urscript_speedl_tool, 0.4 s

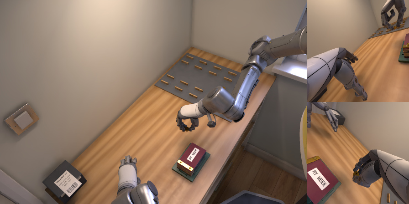R 74 852 590, 0 100 0, -94 0 35, 10, tips 16 38 134, 26 64 135, 7 63 134, -11 47 60. L -144 889 401, 6 94 33, 24 31 -92, 104, tips 9 10 133, 25 -112 135, 6 -113 135, -11 -113 131. Base. Camera 956, -6 75 66, 100 9 0

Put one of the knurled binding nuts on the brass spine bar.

speedl(in_tool([0.206, -0.038, -0.010, 0.00, -0.01, -0.08]), a=5) # right
rq_move(255) # right
set_thumb([-0.001, -0.010, 0.003]) # right
set_index([0.000, 0.000, 0.000]) # right
set_middle([0.000, 0.000, 0.000]) # right
set_ring([0.000, 0.000, 0.000]) # right
speedl(in_tool([-0.001, 0.001, 0.000, 0.00, 0.00, 0.00]), a=5) # left
rq_move(0) # left
set_thumb([0.000, 0.000, 0.000]) # left
set_index([0.000, 0.000, 0.000]) # left
set_middle([0.000, 0.000, 0.000]) # left
set_ring([0.000, 0.000, 0.000]) # left
set_base([0.000, 0.000, 0.000])
